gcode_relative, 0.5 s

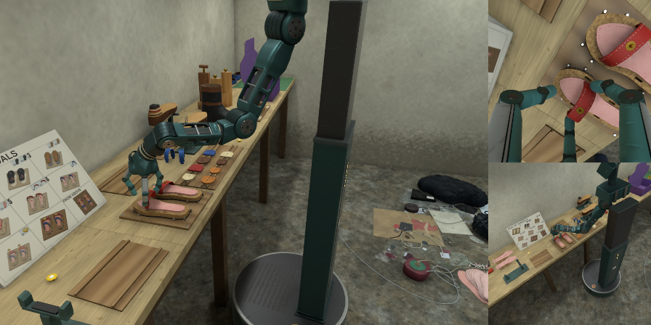R 434 373 872, 13 3 -99, -97 -19 -14, 66, tips 0 -32 150, 40 23 152, -40 23 152. Base. Camera -244 1150 1465, 34 -83 -44, -93 -38 0

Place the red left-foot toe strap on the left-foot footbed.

G91 G1 X1.6 Y-3.2 Z-12.2 A-0.3 B-0.4 C0.5 S51.0
